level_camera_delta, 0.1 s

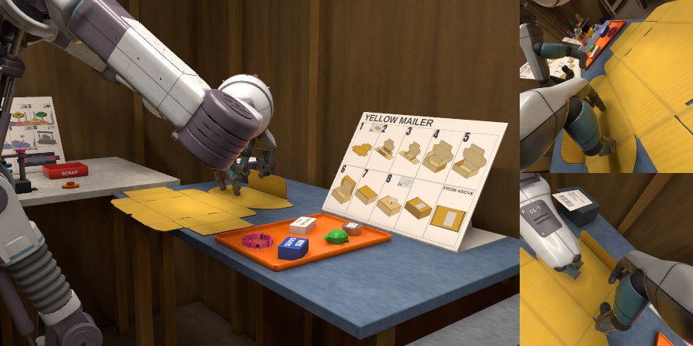R -16 283 1425, -16 97 -18, 63 25 74, 29, tips 24 24 133, 25 93 135, 8 54 93. L -96 340 1543, 21 97 13, -57 2 82, 42, tips 18 -16 152, 21 -102 153, 9 -54 93. Base. Camera 362, 0 19 98, 100 0 0

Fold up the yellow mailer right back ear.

R501497488504483500499t500500500i500500500m500499499 L500511504501500502510t499507500i500495501m500500500 B500500500
